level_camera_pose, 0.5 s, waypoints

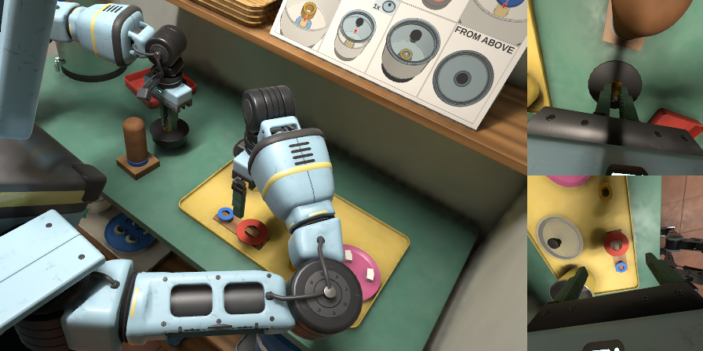R 59 631 575, 1 100 0, -58 1 -81, 103. L -152 691 841, -1 100 0, -77 0 64, 15. Base. Camera 1505, 8 71 70, 99 -12 0
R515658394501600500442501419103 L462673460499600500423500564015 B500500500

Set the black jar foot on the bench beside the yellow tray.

R515671393501600500442501419085 L478675442500600500423500564007
